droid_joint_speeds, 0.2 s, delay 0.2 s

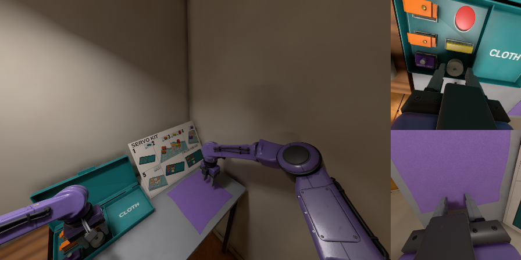R joints 113 26 43 75 -36 -76 -66, 601 -215 846, 0 0 -100, 88 48 0, 45. L joints 124 59 45 114 -57 -82 99, 460 276 853, 1 0 -100, 48 -88 0, 51. Torso joints 683. Base. Camera 139 -22 1427, 85 -22 -47, -24 -97 0

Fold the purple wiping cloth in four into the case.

[0.01, 0.00, 0.00, 0.01, -0.01, 0.00, 0.01, 0.53, -0.36, -0.68, 0.43, -0.30, 0.12, 0.06, -0.58, 0.46, 0.002, 0.000, 0.000, 0.00]
